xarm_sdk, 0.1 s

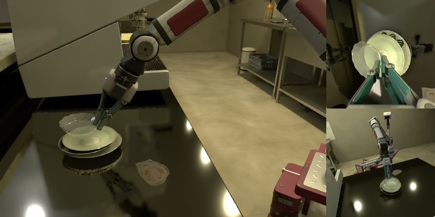R 572 -626 88, 33 -41 -85, -54 66 -53, 3. Camera 1027 -73 416, -74 -55 -38, -59 81 0
arm.set_servo_cartesian([572.2, -626.4, 88.4, -148.3, 0.0, -140.9])
arm.set_gripper_position(24)

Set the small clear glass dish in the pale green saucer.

arm.set_servo_cartesian([572.0, -626.0, 73.4, -147.9, -0.5, -140.9])
arm.set_gripper_position(0)
